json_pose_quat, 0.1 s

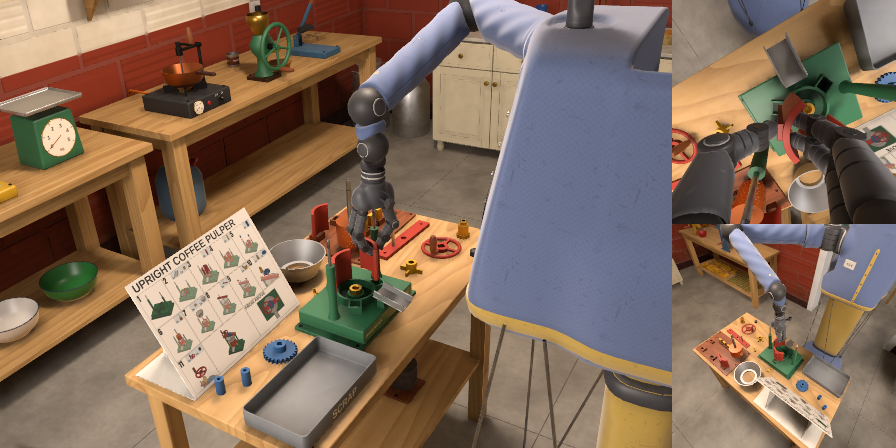R 561 -247 178, 1 4 -100, 55 83 4, 11, tips 0 -17 176, 15 16 178, -15 16 178. Base. Camera -177 1094 1057, 47 -75 -47, -86 -50 -6
{"arm": {"position": [0.561, -0.247, 0.178], "rotation": [0.001, 0.290, 0.957, 0.023], "gripper": 0.011, "thumb": [0.000, -0.017, 0.176], "index": [0.015, 0.016, 0.178], "middle": [-0.015, 0.016, 0.178]}, "base": [0.000, 0.000, 0.000]}

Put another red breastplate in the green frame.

{"arm": {"position": [0.561, -0.246, 0.180], "rotation": [0.000, 0.290, 0.957, 0.023], "gripper": 0.000, "thumb": [0.000, 0.017, 0.157], "index": [0.015, -0.015, 0.162], "middle": [-0.015, -0.013, 0.164]}}
